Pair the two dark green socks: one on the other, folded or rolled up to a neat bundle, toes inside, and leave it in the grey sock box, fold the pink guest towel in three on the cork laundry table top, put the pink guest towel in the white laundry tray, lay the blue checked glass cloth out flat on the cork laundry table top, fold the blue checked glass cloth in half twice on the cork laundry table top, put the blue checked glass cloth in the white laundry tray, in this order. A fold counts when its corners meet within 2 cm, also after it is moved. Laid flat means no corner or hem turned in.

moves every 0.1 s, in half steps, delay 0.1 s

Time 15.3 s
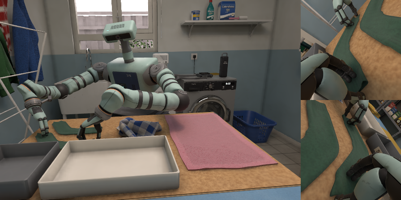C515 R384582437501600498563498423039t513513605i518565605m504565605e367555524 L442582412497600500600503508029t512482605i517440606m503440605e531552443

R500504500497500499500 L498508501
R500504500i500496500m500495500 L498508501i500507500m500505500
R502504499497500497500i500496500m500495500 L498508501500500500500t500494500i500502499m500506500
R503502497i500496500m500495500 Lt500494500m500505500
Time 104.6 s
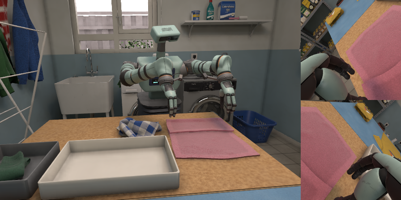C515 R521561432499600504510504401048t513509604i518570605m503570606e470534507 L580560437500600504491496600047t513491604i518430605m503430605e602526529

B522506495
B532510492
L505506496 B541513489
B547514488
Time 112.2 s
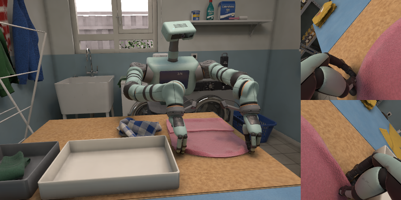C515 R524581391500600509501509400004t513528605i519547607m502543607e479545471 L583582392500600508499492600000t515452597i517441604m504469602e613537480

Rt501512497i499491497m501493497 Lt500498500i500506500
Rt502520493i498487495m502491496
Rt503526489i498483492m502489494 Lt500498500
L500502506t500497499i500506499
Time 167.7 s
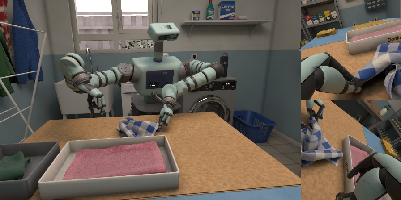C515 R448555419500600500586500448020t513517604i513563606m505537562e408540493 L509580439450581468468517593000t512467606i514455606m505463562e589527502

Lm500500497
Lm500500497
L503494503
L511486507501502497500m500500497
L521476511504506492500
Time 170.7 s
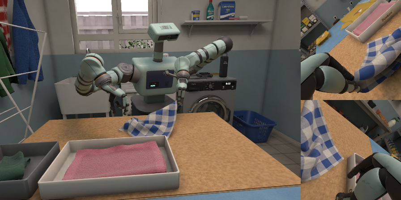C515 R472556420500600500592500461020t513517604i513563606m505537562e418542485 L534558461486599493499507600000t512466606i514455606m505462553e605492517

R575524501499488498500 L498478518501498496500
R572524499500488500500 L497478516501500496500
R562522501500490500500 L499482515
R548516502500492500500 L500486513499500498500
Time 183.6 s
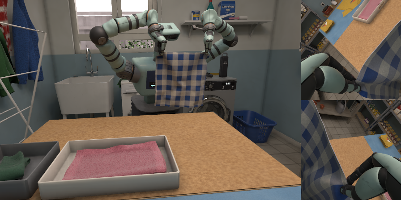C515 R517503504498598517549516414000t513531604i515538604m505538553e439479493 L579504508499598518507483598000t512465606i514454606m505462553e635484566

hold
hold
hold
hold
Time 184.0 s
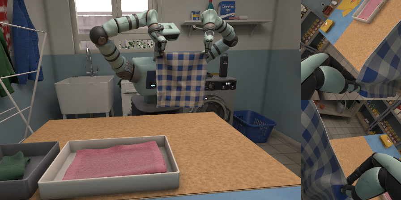C515 R517503504498598517549516414000t513531604i515538604m505538553e439479493 L579504508499598518507483598000t512465606i514454606m505462553e635484566

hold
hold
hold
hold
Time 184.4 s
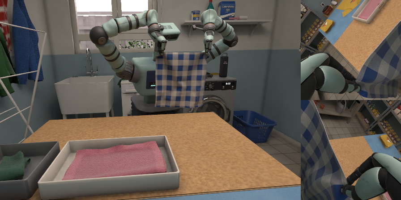C515 R517503504498598517549516414000t513531604i515538604m505538553e439479493 L579504508499598518507483598000t512465606i514454606m505462553e635484566

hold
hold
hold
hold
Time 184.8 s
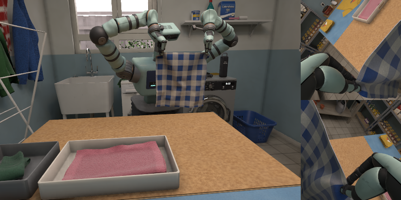C515 R517503504498598517549516414000t513531604i515538604m505538553e439479493 L579504508499598518507483598000t512465606i514454606m505462553e635484566

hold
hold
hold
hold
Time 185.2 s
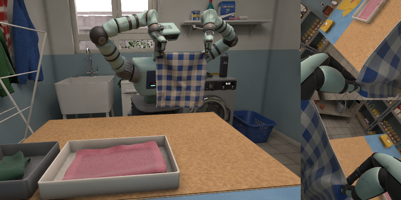C515 R517503504498598517549516414000t513531604i515538604m505538553e439479493 L579504508499598518507483598000t512465606i514454606m505462553e635484566

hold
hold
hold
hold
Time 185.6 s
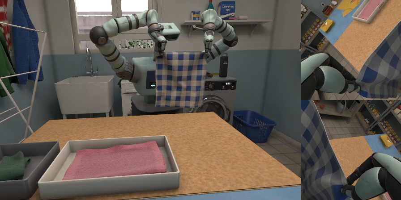C515 R517503504498598517549516414000t513531604i515538604m505538553e439479493 L579504508499598518507483598000t512465606i514454606m505462553e635484566

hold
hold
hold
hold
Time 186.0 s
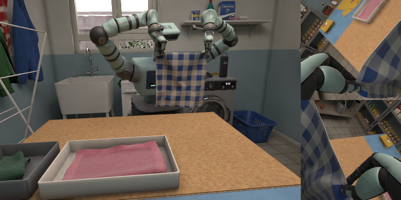C515 R517503504498598517549516414000t513531604i515538604m505538553e439479493 L579504508499598518507483598000t512465606i514454606m505462553e635484566

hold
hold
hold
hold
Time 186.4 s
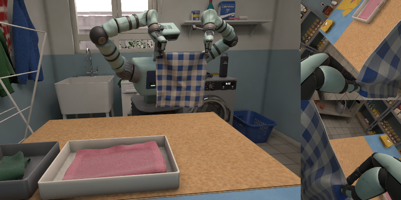C515 R517503504498598517549516414000t513531604i515538604m505538553e439479493 L579504508499598518507483598000t512465606i514454606m505462553e635484566

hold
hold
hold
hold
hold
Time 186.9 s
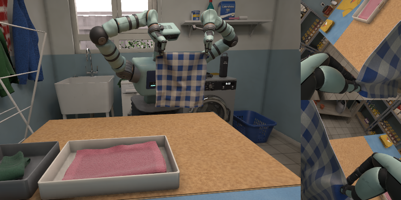C515 R517503504498598517549516414000t513531604i515538604m505538553e439479493 L579504508499598518507483598000t512465606i514454606m505462553e635484566

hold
R498504501 L499516498
L500534494497500499500
L499524496
hold
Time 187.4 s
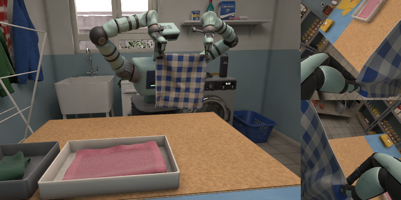C515 R517504503498598517548516414000t513531604i515538604m505538553e439480493 L579508507499599517507483598000t512465606i514454606m505462553e636486566

hold
hold
hold
hold
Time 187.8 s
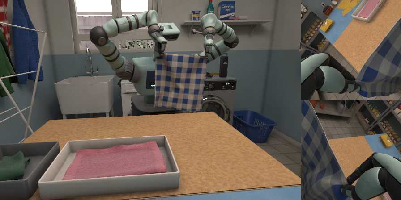C515 R517504504498599517549516414000t513531604i515538604m505538553e439480493 L579509507499599516506484598000t512465606i514454606m505462553e636486566

hold
hold
hold
hold
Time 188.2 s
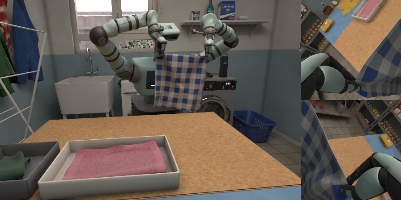C515 R517504503498598517549516414000t513531604i515538604m505538553e439480493 L579509507499599517507484598000t512465606i514454606m505462553e636486566

hold
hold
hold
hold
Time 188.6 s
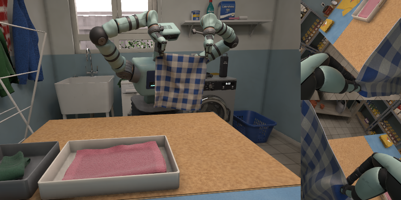C515 R517504504498598517549516414000t513531604i515538604m505538553e439480493 L579509507499599516507484598000t512465606i514454606m505462553e636486566

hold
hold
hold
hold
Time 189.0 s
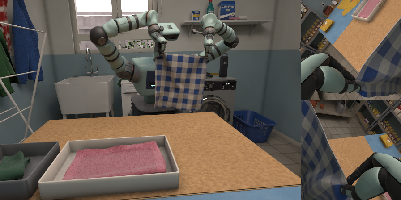C515 R517504504498598517549516414000t513531604i515538604m505538553e439480493 L579509507499599517507484598000t512465606i514454606m505462553e636486566

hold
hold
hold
R498500501 L499498503
R499510496506496498500 L499506498507500502500
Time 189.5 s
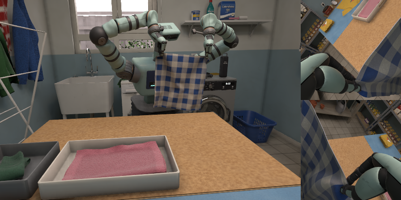C515 R517504503498599517549516414000t513531604i515538604m505538553e439480493 L579509507499599516507484598000t512465606i514454606m505462553e636486566

R499522492512492498500 L500514494513500502500
R498532488516490498500 L498518490515502501500
R499538485518488498500 L500522487518502502500
R499546481516488496500 L501530485518500502500
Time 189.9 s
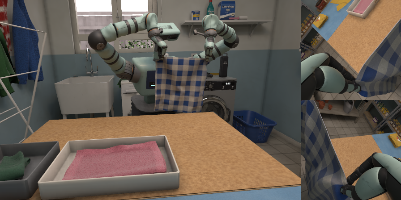C515 R517510501498596527554523419000t512531604i515538604m505538553e437485489 L579512505498596526508474596000t512465606i514454606m505462553e635486564

R500552477511488496500 L501538480511500500500
R500558470501492497500 L501550472500500500500
R502560463491498499500 L502558463491500499500
R502560459487500498500e499552479 L504560458487500498500
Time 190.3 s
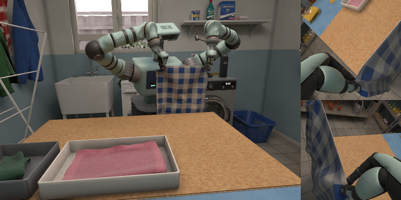C515 R517523495498595531560526424000t512531604i515538604m505538553e435497484 L579523499498595531508469595000t512465606i514454606m505462553e635488559

R503558456487500498500e497556480 L503558456485500499500e506516487
R502556452485502499500e496552484 L502556452485500499500e504522477
R501552451485500499500e497552486 L501550449483500500500
R502550448485500499500 L502550446483500500500
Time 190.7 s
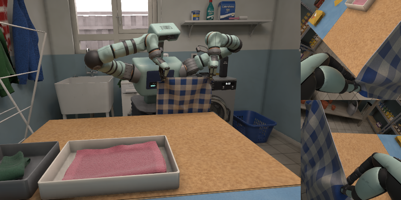C515 R518537484499598521560517422000t512531604i515538604m505538553e434508480 L580536488498598522508479597000t512465606i514454606m505462553e636493554

R504550445485500499500 L504550445485500499500
R503548444487500498500 L504548445489500498500
R502546442 L505546443491500499500
R503544439 L503544439
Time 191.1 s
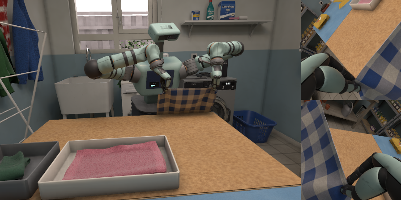C515 R519548471499599512561510421000t512531604i515538604m505538553e433519478 L581548475499599513508487599000t512465606i514454606m505462553e636498547

R503544439500500500500 L503542437500498500500
R503544439 L505542437
R503542439502502499500 L505542437500500500500
R504538441504502499500e518546496 L503540439503500501500
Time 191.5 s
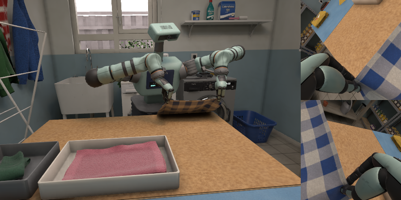C515 R520559457499599513560511421000t512531604i515538604m505538553e433529477 L582559461499599513507487599000t512465606i514454606m505462553e633504537

R505536443504500499500 L504536441503500501500
R505532445504500501500 L503530444504500499500
R504528445504500501500 L504528445504500499500
R502526448504500499500 L504526447504500501500
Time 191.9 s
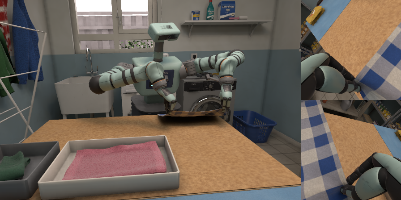C515 R521567444499599517560514421000t512531604i515538604m505538553e437537476 L583567448499598517508483598000t512465606i514454606m505462553e627510527

R503526450504500501500 L504524447504500501500
R504522452504500501500 L503520450504498501500
R503518454504500501500 L503518454504498501500
R503514461504500501500 L503514461504500501500
